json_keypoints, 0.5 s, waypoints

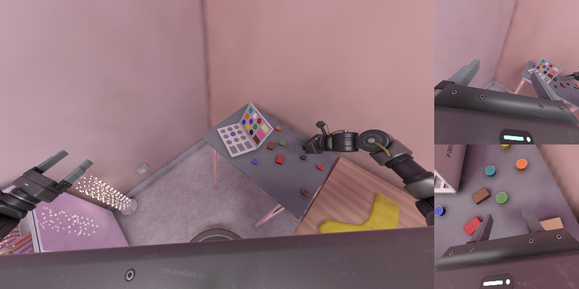R 553 -438 57, 55 36 -75, 54 -84 0, 63. L 391 435 255, 91 -41 -7, -40 -91 9, 110. Camera 124 -4 648, 61 -3 -79, -6 -100 0
{"right": {"points": [486.9, -481.1, 148.0, 530.7, -403.6, 57.6, 575.3, -473.1, 57.3]}, "left": {"points": [282.1, 484.7, 263.4, 364.9, 376.2, 260.7, 417.5, 494.5, 249.3]}}

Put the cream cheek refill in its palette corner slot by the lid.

{"right": {"points": [510.4, -582.8, 131.1, 551.2, -503.6, 40.8, 598.7, -571.1, 40.7]}, "left": {"points": [282.4, 484.6, 263.3, 365.2, 376.1, 260.6, 417.8, 494.4, 249.2]}}
